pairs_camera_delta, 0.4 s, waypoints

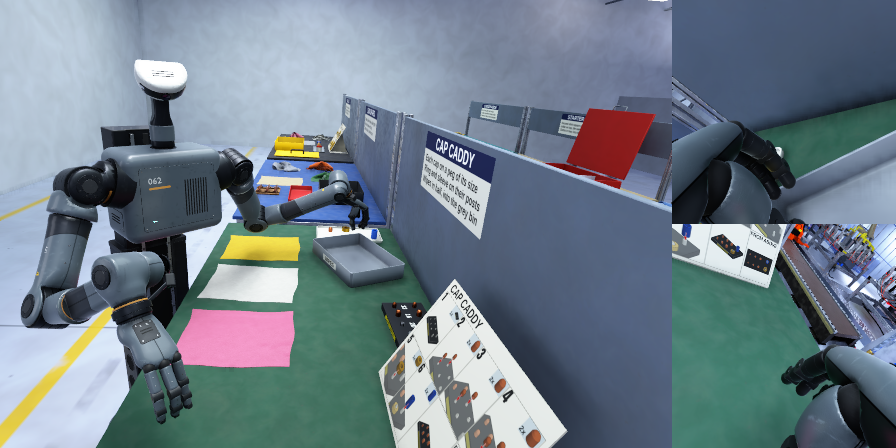R -310 295 719, -6 94 33, 74 27 -62, 96, tips 17 -13 122, 29 106 123, 6 107 125, -18 107 121. L 90 8 1638, -6 94 33, -78 16 -60, 29, tips 17 -24 123, 26 -69 125, 6 -70 125, -13 -40 66. Base. Camera 665, 6 -94 -33

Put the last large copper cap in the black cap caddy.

R: position x=+0 y=+0 z=+0 thumb thumb_x=+0 thumb_y=+0 thumb_z=+0 | L: position x=-78 y=-43 z=+135 rotation rx=+1.6 ry=-16.5 rz=-5.7 grip=+1 thumb thumb_x=+0 thumb_y=+0 thumb_z=+0 index index_x=+0 index_y=+0 index_z=+0 ring ring_x=+0 ring_y=+0 ring_z=-1 | base forward=+0 left=+0 turn_left=+0.0
